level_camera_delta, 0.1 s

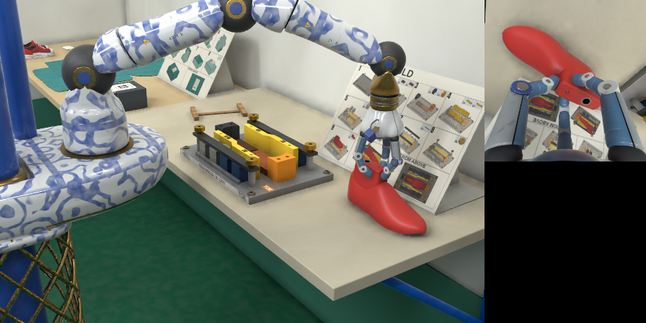R 295 567 1247, 0 100 0, -53 0 85, 24, tips 0 -18 146, 19 10 147, -19 8 146. Base. Camera 1487, -1 40 92, 100 1 0

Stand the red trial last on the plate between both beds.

R495467505500500500485t500521488i471485480m528488483 B500500500
